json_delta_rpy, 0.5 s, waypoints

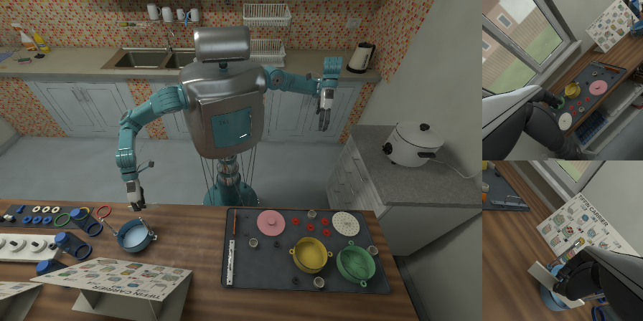R 270 -489 151, 0 0 -100, 97 -24 0, 0, tips 15 40 124, 21 53 125, 4 54 125. L 319 340 401, 0 0 -100, -88 48 0, 96, tips 15 12 123, 21 -106 124, 4 -106 125. Base. Camera 897 -279 991, -62 26 -74, 39 92 0

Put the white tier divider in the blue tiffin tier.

{"right": {"position": {"x": 53.9, "y": -74.3, "z": -18.9}, "rotation": {"roll": -0.1, "pitch": 0.4, "yaw": -8.5}, "thumb": {"thumb_x": 1.0, "thumb_y": 16.0, "thumb_z": -6.0}, "index": {"index_x": -1.1, "index_y": -11.6, "index_z": -4.9}, "middle": {"middle_x": 0.5, "middle_y": -5.5, "middle_z": -2.7}}, "left": {"position": {"x": 0.1, "y": -0.1, "z": 0.0}}, "base": {"forward": 0.3, "left": 0.1, "turn_left": 0.0}}
